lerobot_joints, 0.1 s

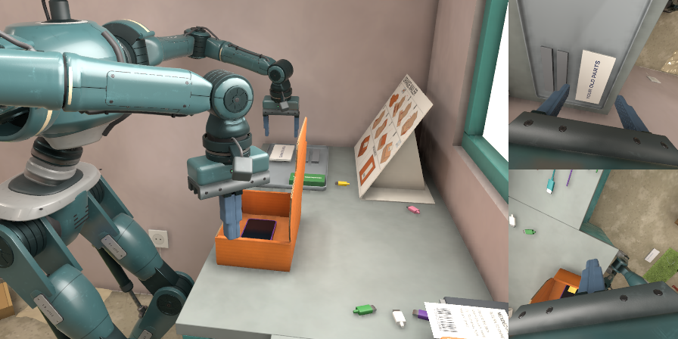R joints 114 53 -119 100 -77 79 -90, 470 -282 182, 1 1 -100, -74 -67 -1, 0. L joints 95 80 -109 96 78 -80 -68, 405 515 92, -1 21 -98, -100 -7 0, 84. Torso joints 343. Base. Camera 646 -848 519, -22 90 -37, 97 23 -1
{"right_j1.pos": 114.4, "right_j2.pos": 53.2, "right_j3.pos": -118.5, "right_j4.pos": 100.0, "right_j5.pos": -77.2, "right_j6.pos": 78.7, "right_j7.pos": -90.4, "right_grip.pos": 0, "left_j1.pos": 95.4, "left_j2.pos": 80.0, "left_j3.pos": -109.3, "left_j4.pos": 95.8, "left_j5.pos": 78.0, "left_j6.pos": -80.4, "left_j7.pos": -68.2, "left_grip.pos": 76, "t1.pos": 342.9, "forward.pos": 0.0, "left.pos": 0.0, "turn_left.pos": 0.0}

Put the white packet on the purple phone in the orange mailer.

{"right_j1.pos": 114.4, "right_j2.pos": 53.1, "right_j3.pos": -118.5, "right_j4.pos": 99.9, "right_j5.pos": -77.2, "right_j6.pos": 78.7, "right_j7.pos": -90.4, "right_grip.pos": 0, "left_j1.pos": 91.9, "left_j2.pos": 78.5, "left_j3.pos": -110.3, "left_j4.pos": 93.9, "left_j5.pos": 77.3, "left_j6.pos": -75.9, "left_j7.pos": -67.7, "left_grip.pos": 76, "t1.pos": 342.8, "forward.pos": 0.1, "left.pos": 0.0, "turn_left.pos": 0.0}
